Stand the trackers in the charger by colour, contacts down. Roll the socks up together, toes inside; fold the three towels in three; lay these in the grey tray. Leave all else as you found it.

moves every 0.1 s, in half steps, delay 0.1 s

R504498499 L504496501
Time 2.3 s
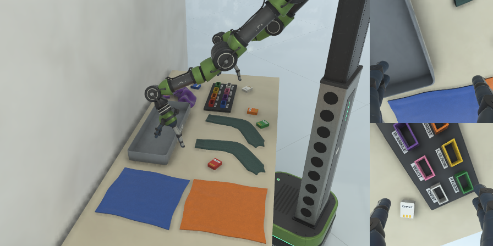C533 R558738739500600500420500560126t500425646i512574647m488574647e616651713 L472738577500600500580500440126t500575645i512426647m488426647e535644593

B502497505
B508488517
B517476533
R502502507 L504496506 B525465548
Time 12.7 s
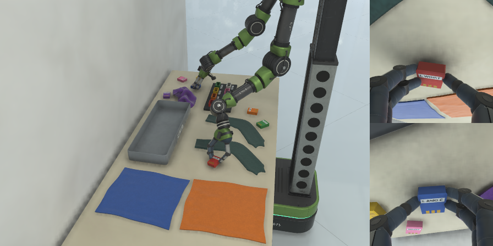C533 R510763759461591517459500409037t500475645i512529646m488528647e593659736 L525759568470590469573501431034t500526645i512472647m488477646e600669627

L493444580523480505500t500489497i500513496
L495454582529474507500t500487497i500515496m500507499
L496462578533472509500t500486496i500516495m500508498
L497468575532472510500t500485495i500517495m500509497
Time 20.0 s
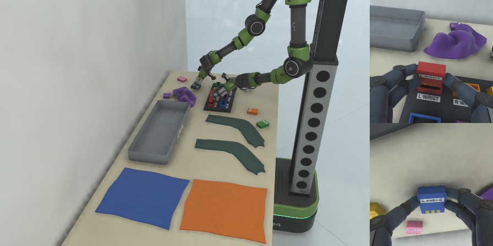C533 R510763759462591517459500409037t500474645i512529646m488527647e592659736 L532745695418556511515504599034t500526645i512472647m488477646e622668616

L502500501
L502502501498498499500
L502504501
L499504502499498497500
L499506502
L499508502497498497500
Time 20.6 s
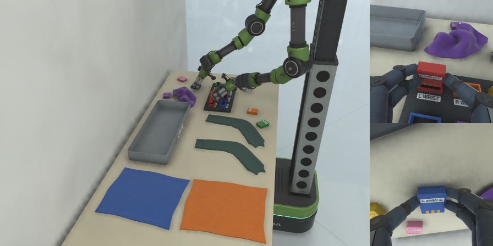C533 R510763759462591517459500409037t500474645i512529646m488527647e592659736 L532746695418556510515504599034t500526645i512472647m488477646e622668617

L502512501497498497500
L502512501
L504512501
L502510501
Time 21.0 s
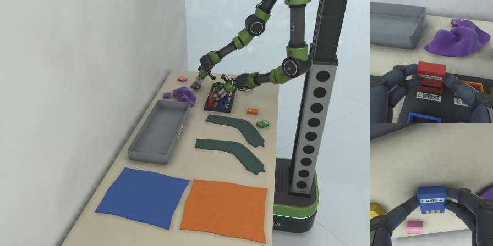C533 R510763759462591517459500409037t500474645i512529646m488527647e592659736 L531748696419558509514505599034t500526645i512472647m488477646e621668618

L502510501
L502510501
L502510501
L502510501
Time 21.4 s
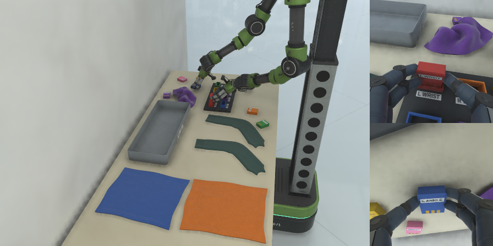C533 R510763759462591517459500409037t500474645i512529646m488527647e592659736 L531750696419558508513505599034t500526645i512472647m488477646e620668619

Re496498501 L502510501e496502505
L503510499
hold
L500512500
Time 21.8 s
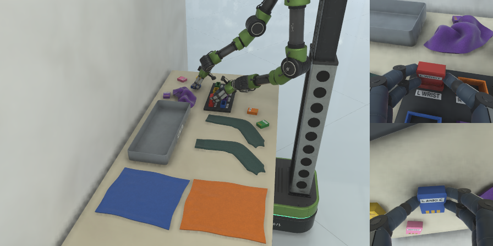C533 R510763759462591517459500409037t500474645i512529645m488527647e593660736 L532751696419558508514505599034t500526645i512472647m488477646e620669619

hold
hold
hold
hold
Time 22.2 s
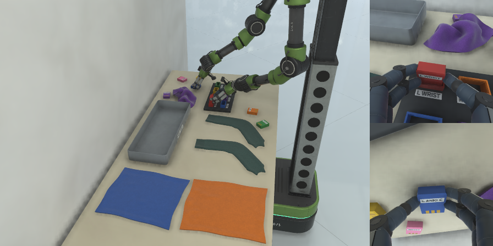C533 R510763759462591517459500409037t500474645i512529645m488527647e592659736 L531752696419558508514505599034t500526645i512472647m488477646e619668620

hold
Lt500493499i500511497m500503500
Lt500498500i500504499m500501500
Lt500501500i500499500m500499500
Lt500502500i500498500m500497500
Lt500503500i500497500m500496500
Lt500504500i500496500m500495500
Lt500509500i500492500m500489500
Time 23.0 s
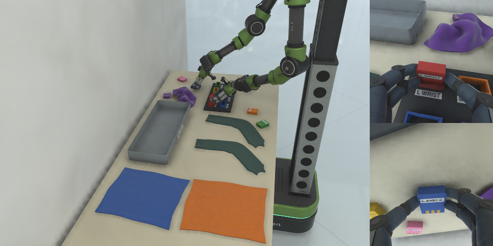C533 R510763759462591517459500409037t500474645i512529645m488527647e592659736 L531752696419558508514505599039t500529645i512470647m488475646e619668620

Li500494500m500490500
Lt500506500m500492500
Li500499500
hold
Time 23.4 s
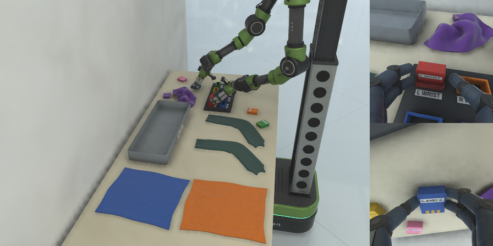C533 R510763759462591517459500409037t500474645i512529645m488527647e592659736 L531752696419558508514505599056t500537645i512463647m488465646e619668620

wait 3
R502494501 L502498501500500500500
R503486499 L502496501
R503472497t500513496i500494499m500484495 L504494499
R505456491499500502500t500510498i500496500m500485496 L506492500
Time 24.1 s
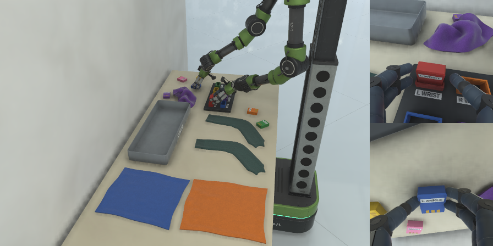C533 R510762759462591517459500409037t500474645i512529645m488527647e593660736 L531752696419558508514505599057t500538645i512463647m488463646e619668620

R509444484497500510500 L507490498
R514442477494500517500 L507490498
R517448474490502526500t500512497i500495499 L507490498
R519454473483504532500t500514496i500493499m500484495 L507490498
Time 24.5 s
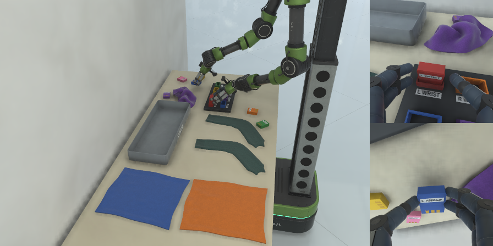C533 R511753756457589516459496409037t500474646i512529646m488527647e603664736 L532751696419558508514505599057t500538645i512463647m488463646e620668619

R519462473476506534500t500516495i500492498m500483495e590522508 L505488497e507498492
R517468472473506533500t500514496i500493499m500484495 L506488496
R517474474471508533500t500511497i500496499m500486496 L508486494
R517474474469508530500 L511478487
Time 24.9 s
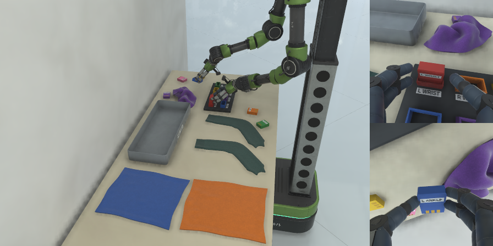C533 R514748751442581506458477412037t500474645i512529646m488527647e618667737 L533750695419558509514505599057t500538645i512463647m488463646e620668618

R516478476467510529500 L516470476
R516480476468512528500i500495499 L522466465
R516482476466512527500 L525468455498500499500
R517484474467512525500 L522474450496502499500
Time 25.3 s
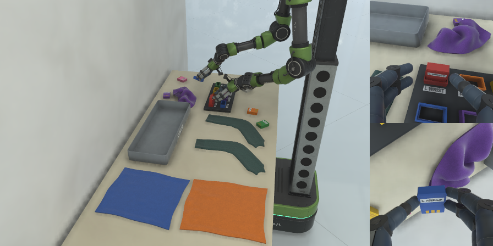C533 R516744747429571497459455421037t500474645i512529646m488527647e629669738 L535745691419558509515505599057t500538645i512463647m488463646e624667614

R517486474465514524500 L519480447492508499500
R516488476465514522500 L516482444488514498500
R514488475464514522500 L516484444484522497500
R516488476464514520500 L515486446480528496500
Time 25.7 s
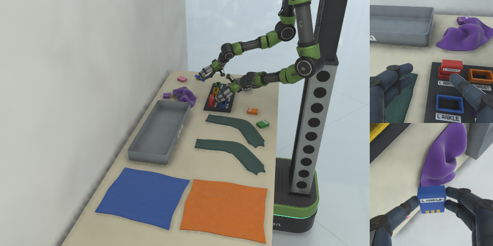C533 R518741742420559490460435435037t500474645i512529646m488527647e636669738 L538742682421560510519510598057t500538645i512463647m488463646e632664609

R514488475464516520500 L512490449476532496500
R514490475464516520500 L512492451474534496500
R514492475463516517500 L511494453474534496500
R514492475463516517500 L510496455475534494500
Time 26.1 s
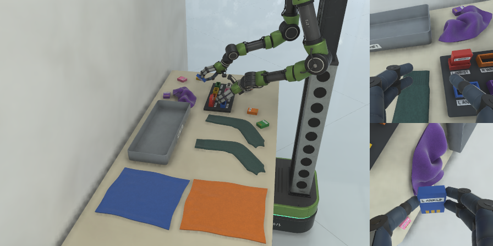C533 R520740738413547487464419453037t500474645i512529646m488527647e642669738 L540741674424563516537521590057t500538645i512463647m488463646e642662612

R514492475463518517500 L508498456475534494500
R514492475463518516500 L507498458473534493500
R514492475462518515500 L507500458473534493500
R515494473462516515500 L507498460473534493500
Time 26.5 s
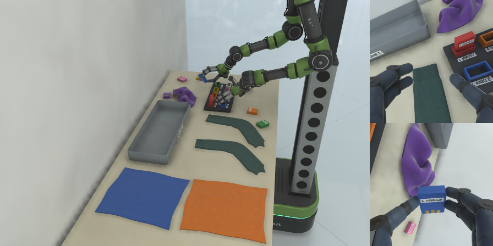C533 R522738734408536487468409475037t500474645i512529646m488527647e647669739 L542740667430568521555532577057t500538645i512463647m488463646e647661620

R515494473462516513500 L507500460473534493500
R515494473462518513500 L506500462473534493500
R515494473461518511500 L508500463473534493500
R517496474461518511500 L507502465473534493500
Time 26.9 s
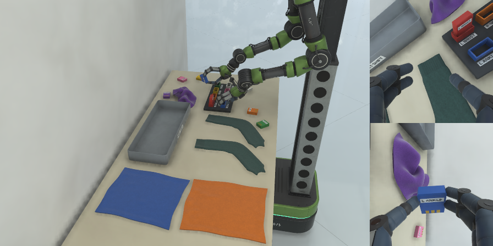C533 R524737730404526490474403499037t500474645i512529646m488527647e650668739 L543740661437574523569541559057t500538645i512463647m488463646e646662625

R515496473461518511500 L507502465473534493500
R515496473461518511500 L505502466473534493500
R515494473462518509500 L505502466473534493500
R515496473462516507500 L506502468473534493500
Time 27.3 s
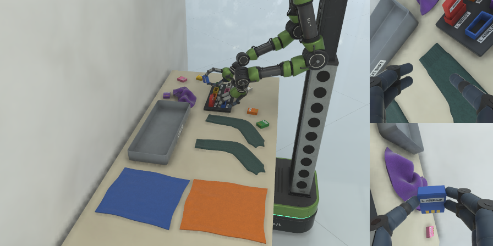C533 R526736726402520495480404520037t500474645i512529646m488527647e652668740 L544741656443579524579545540057t500538645i512463647m488463646e643663628

R516496471460516506500 L506502468473534493500
R516496471460516506500 L506502468472534495500
R516496469460518506500 L506502468474534496500
R516496469460518506500 L506504468473534493500
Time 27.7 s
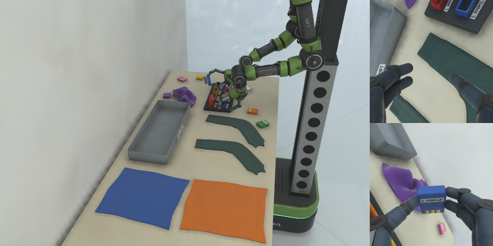C533 R528736721401515502487412545037t500474645i512529646m488527647e654668741 L545742650451584522587547514057t500538645i512463647m488463646e640664628

R516496469461518504500 L505504470473534493500
R516498471461518502500 L505504470473534493500
R516498469460516502500 L505504470473534493500
R516498469460516502500 L507504471473536493500
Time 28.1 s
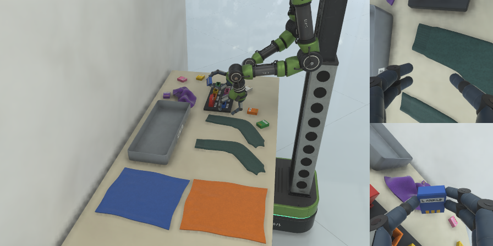C533 R530735717401514509495424565037t500474645i512529646m488527647e654667744 L546742645458589518589544489057t500538645i512463647m488463646e637665628

R517496468460516502500 L507504471472536495500
R517496468460518500500 L507506471474534496500
R519498468461518498500 L507506471474534496500
R519498466461518498500 L507506471473534493500
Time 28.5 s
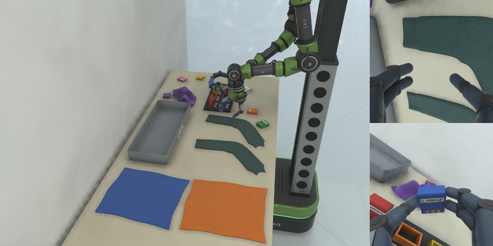C533 R533735712403516515503441581037t500474645i512529646m488527647e654667746 L547743640463592512586539465057t500538645i512463647m488463646e636666627

R519498466461516498500 L507506471473534493500
R517498466459516495500 L507508473473534493500
R519500466459516495500 L509508473472534495500
R520502464459516495500 L511508472472534495500
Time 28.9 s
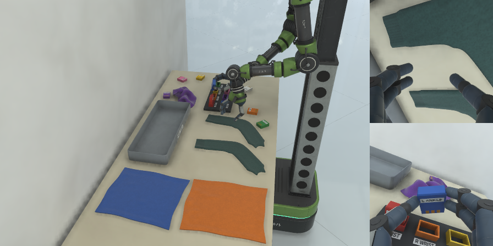C533 R536735707405523521510460591037t500474645i512529646m488527647e652667748 L548745635468595504578529444057t500538645i512463647m488463646e634666626

R522504463460516493500 L511510472474536496500
R523504461461518492500 L511510472475536494500
R526506458461518490500 L513512473473534493500
R531512455464516488500 L516514471473534493500
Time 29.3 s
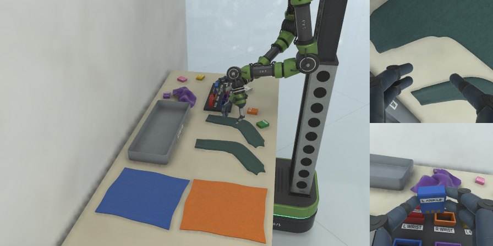C533 R539736701408532524519481596037t500474645i512529646m488527647e650668750 L550747630471596496565517426057t500538645i512463647m488463646e634666625

R539524452472510489500 L517516474474532496500
R545536451480504489500 L517518474478530497500
R540538460 L519518481482522496500
R531534474495500496500 L518518485488516498500
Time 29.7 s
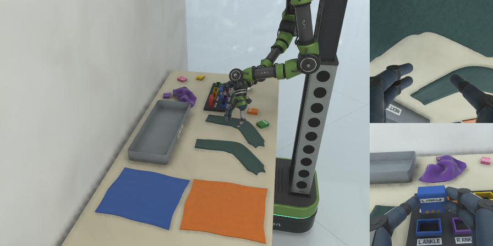C533 R545741693412541523523495597037t500474645i512529646m488527647e647668750 L552749626473595488551504414057t500538645i512463647m488463646e635666623

R519520487 L513512492
R510510495 L508506496
hold
hold
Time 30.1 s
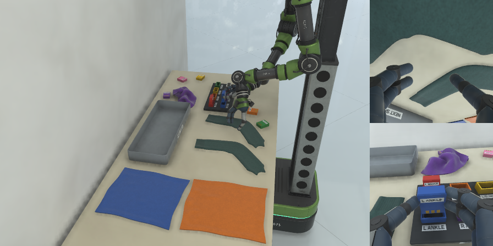C533 R548744691412542523523496597037t500474645i512529646m488527647e644668749 L554751624472595486547500412057t500538645i512463647m488463646e636665622

hold
R500500500
R500502500
R500506500
R500508500499502502500
R499510502
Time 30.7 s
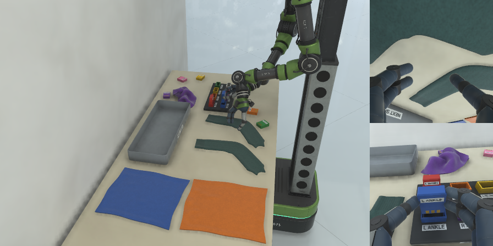C533 R548745690412542523523496597037t500474645i512529646m488527647e644668749 L554751624472595486547500412057t500538645i512463647m488463646e636665622

R500512500
R500514500
R502516501
R502514501
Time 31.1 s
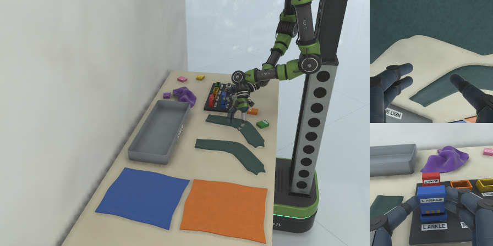C533 R548747691412542523524497597037t500474645i512529646m488527647e643669747 L554751624472595486547500412057t500538645i512463647m488463646e636665622

R502514501
R502514501
R502516501
R502514501502500501500
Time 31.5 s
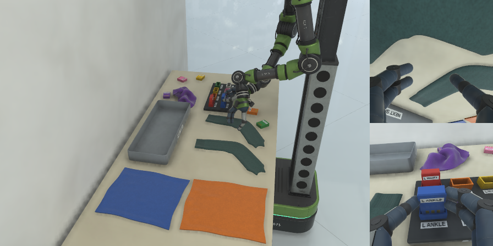C533 R548749691412541524524496597037t500474645i512529646m488527647e642669746 L554751624472595486547500412057t500538645i512463647m488463646e636665622

R500514500
R500514500
R502512501
R502508501
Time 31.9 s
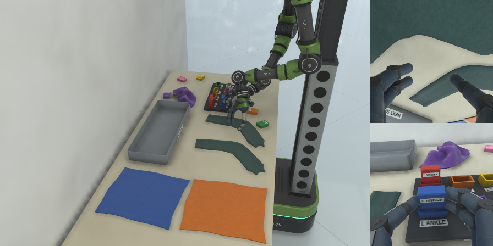C533 R548752691412541524524496597037t500474645i512529646m488527647e640669744 L554751624472595486547500412057t500538645i512463647m488463646e636665622

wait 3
Rt500507498i500496499m500491498
Rt500502500i500499500m500498500
Rt500499500i500501500m500501500
Rt500498500i500503500m500502500
Rt500497500i500504500m500503500
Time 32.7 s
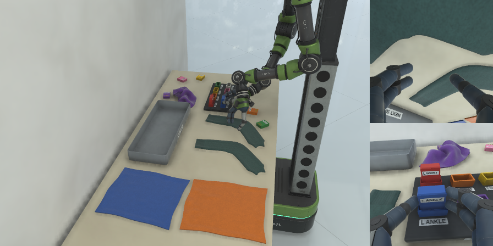C533 R548753691412541524524496597040t500472646i512530646m488529647e640669744 L554751624472595486547500412057t500538645i512463647m488463646e636665622

Rt500493500i500505500m500505500
R500500500t500490500i500506500m500507500
Rt500492500i500504501
Rt500496500
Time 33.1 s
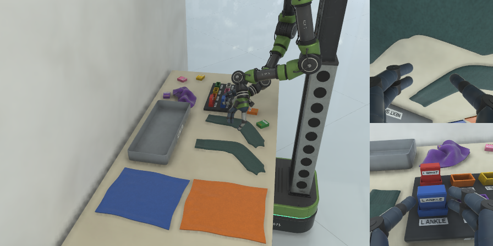C533 R548753691412541524524496597051t500466646i512535646m488533647e640669743 L554751624472595486547500412057t500538645i512463647m488463646e636665622

Ri500501500
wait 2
R504494499
R511486497
R523474495
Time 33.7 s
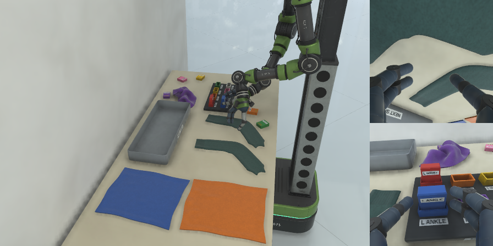C533 R548752691412541524524496597057t500462646i512537646m488536647e640669743 L554751624472595486547500412057t500538645i512463647m488463646e636665622

R535464490498500499500
R551458485494494498500
R563456480489490494500
R562466482480484489500
